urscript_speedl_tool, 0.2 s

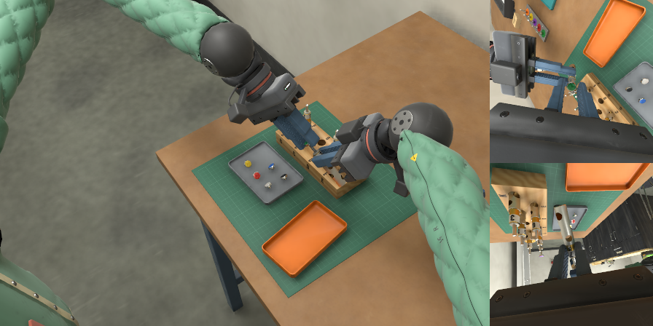R 58 722 590, -63 67 39, -53 0 -85, 13. L 30 694 607, 57 74 -35, -62 67 40, 22. Camera 869, -9 77 63, 99 11 0

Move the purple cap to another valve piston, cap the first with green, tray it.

speedl(in_tool([0.000, 0.000, 0.000, 0.00, 0.00, 0.00]), a=5) # right
rq_move(255) # right
speedl(in_tool([0.004, 0.003, 0.002, 0.00, -0.01, -2.05]), a=5) # left
rq_move(204) # left
